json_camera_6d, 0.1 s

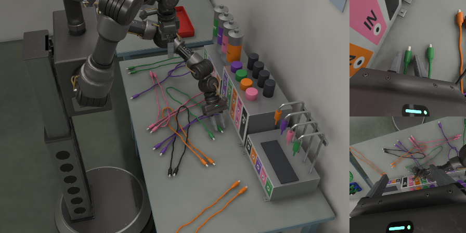R -29 -271 1571, 0 71 70, -22 -69 69, 110. L 211 48 1941, 27 94 21, -89 32 -31, 31. Base. Camera 1420, -1 -71 -70
{"right": {"position": [-0.029, -0.271, 1.571], "rotation": [-0.975, 0.161, -0.156, -0.224, -0.686, 0.693], "gripper": 0.110}, "left": {"position": [0.211, 0.048, 1.941], "rotation": [0.362, 0.100, -0.927, -0.893, 0.321, -0.315], "gripper": 0.031}, "base": [0.000, 0.000, 0.000]}

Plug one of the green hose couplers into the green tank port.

{"right": {"position": [-0.029, -0.271, 1.571], "rotation": [-0.975, 0.161, -0.156, -0.224, -0.686, 0.693], "gripper": 0.110}, "left": {"position": [0.212, 0.052, 1.942], "rotation": [0.362, 0.100, -0.927, -0.893, 0.323, -0.314], "gripper": 0.031}, "base": [0.000, 0.000, 0.000]}
